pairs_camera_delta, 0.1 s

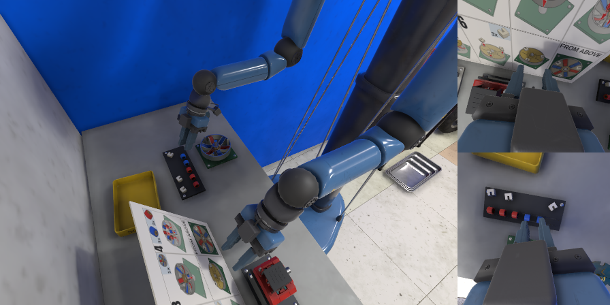R -150 -29 806, -35 81 47, -73 -55 42, 22. L 12 234 531, -54 75 39, -51 -65 56, 40. Base. Camera 681, 1 -65 -76

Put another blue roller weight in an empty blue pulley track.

R: position x=-19 y=+12 z=+14 rotation rx=-3.8 ry=+8.2 rz=+13.7 | L: position x=+0 y=+0 z=+0 | base forward=+0 left=+0 turn_left=+0.0
